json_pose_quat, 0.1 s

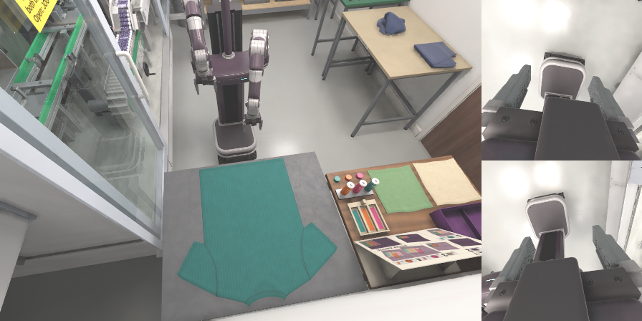R 301 -180 342, 0 0 -100, 0 -100 0, 94. L 463 72 129, 0 0 -100, 0 -100 0, 94. Base. Camera 1401 -147 1302, -52 8 -85, 17 99 -1
{"right": {"position": [0.301, -0.180, 0.342], "rotation": [0.000, -1.000, 0.000, 0.001], "gripper": 0.094}, "left": {"position": [0.463, 0.072, 0.129], "rotation": [0.000, -1.000, 0.000, 0.001], "gripper": 0.094}, "base": [0.000, 0.000, 0.000]}

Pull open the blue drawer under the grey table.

{"right": {"position": [0.301, -0.180, 0.341]}, "left": {"position": [0.462, 0.072, 0.128]}}
